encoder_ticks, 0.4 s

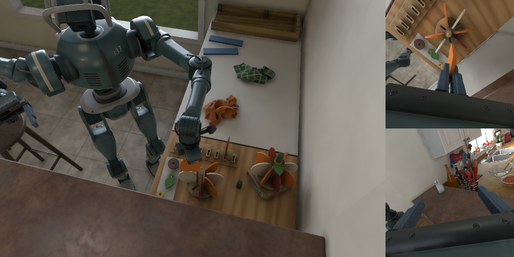R joints 50 127 -24 143 50 -25 -91, 399 -333 1367, 99 7 -9, 6 -99 -15, 110. L joints 94 15 -83 58 -91 99 119, 586 109 1101, 0 1 -100, 97 -24 0, 5. Torso joints 469. Base. Camera 1001 -129 1967, -50 30 -81, 52 85 0
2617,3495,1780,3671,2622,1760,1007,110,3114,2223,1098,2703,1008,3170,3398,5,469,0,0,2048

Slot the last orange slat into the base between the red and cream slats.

2617,3495,1781,3671,2622,1760,1007,110,3053,2224,1078,2705,978,3107,3593,0,469,0,0,2048
